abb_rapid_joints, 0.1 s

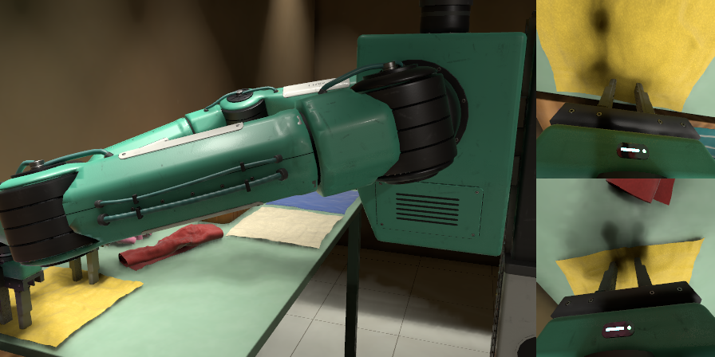R joints 82 -10 -112 33 -77 72 -48, 732 69 13, 0 1 -100, -100 -1 0, 32. L joints 76 31 -91 64 82 -77 -55, 728 253 13, 1 1 -100, -100 -2 -1, 35. Torso joints 636. Base. Camera -11 852 489, 37 -89 -26, -92 -38 -1
T_ROB_R: MoveAbsJ [81.9,-10.3,-112.0,33.2,-76.7,71.6,-47.8], vmax, fine, tool0;
T_ROB_R: g_MoveTo 31.8;
T_ROB_L: MoveAbsJ [75.8,30.8,-91.0,64.1,81.8,-76.9,-54.5], vmax, fine, tool0;
T_ROB_L: g_MoveTo 34.8;
Set_torso [636.2];
Set_base [0.0,0.0,0.0];

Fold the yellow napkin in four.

T_ROB_R: MoveAbsJ [81.5,-10.6,-112.1,32.4,-76.7,71.6,-48.2], vmax, fine, tool0;
T_ROB_R: g_MoveTo 30.9;
T_ROB_L: MoveAbsJ [75.5,30.5,-91.0,63.4,81.7,-76.6,-54.9], vmax, fine, tool0;
Set_base [0.0,-0.2,0.0];
